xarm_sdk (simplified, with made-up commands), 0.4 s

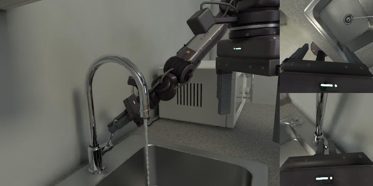R 701 -433 126, 82 -10 -56, 4 -97 24, 11. L 515 -64 257, 0 0 -100, 0 -100 0, 110. Camera 738 193 372, -20 -95 -22, -97 22 -5
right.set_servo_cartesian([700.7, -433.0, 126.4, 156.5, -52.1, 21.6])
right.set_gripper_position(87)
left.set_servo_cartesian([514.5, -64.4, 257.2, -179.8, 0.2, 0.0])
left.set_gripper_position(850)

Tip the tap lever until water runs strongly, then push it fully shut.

right.set_servo_cartesian([689.4, -420.8, 119.6, 136.1, -55.5, 38.1])
right.set_gripper_position(0)
left.set_servo_cartesian([514.4, -64.1, 257.4, -179.9, 0.1, 0.0])
